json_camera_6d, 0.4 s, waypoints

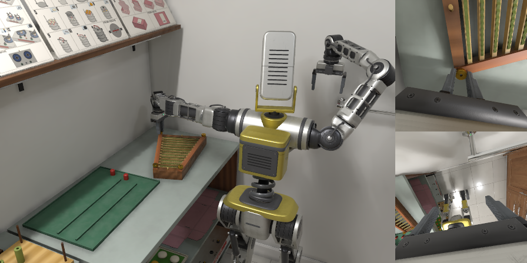R 583 -192 1647, 1 91 42, 90 18 -40, 110. L -215 -3 2107, 1 91 42, -47 37 -80, 25. Base. Camera 960, -1 -91 -42
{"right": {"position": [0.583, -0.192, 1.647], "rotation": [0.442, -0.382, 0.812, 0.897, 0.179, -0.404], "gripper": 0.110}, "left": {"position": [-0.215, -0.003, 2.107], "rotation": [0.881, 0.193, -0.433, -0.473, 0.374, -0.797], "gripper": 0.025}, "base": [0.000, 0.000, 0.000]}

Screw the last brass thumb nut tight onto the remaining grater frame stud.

{"right": {"position": [0.583, -0.192, 1.647], "rotation": [0.442, -0.382, 0.812, 0.897, 0.179, -0.404], "gripper": 0.110}, "left": {"position": [-0.215, -0.003, 2.107], "rotation": [0.221, 0.410, -0.885, -0.975, 0.100, -0.197], "gripper": 0.000}, "base": [0.000, 0.000, 0.000]}
